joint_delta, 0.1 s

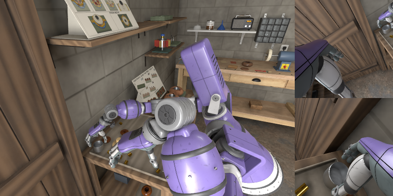R joints 108 3 -62 45 55 -62 10, 717 33 899, 0 0 -100, 89 47 0, 72, tips 15 3 124, 23 91 126, 6 90 125, -10 40 66. L joints 143 80 -52 114 97 -112 35, 370 350 1202, 0 0 -100, -100 0 0, 96, tips 15 12 123, 21 -106 124, 4 -106 125, -13 -107 122. Torso joints 359. Base. Camera 258 654 1592, 20 -85 -49, -98 -22 -2

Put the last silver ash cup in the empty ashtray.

R492499499496496509498490t501510500i500496500m500495500r500500498 B500500500
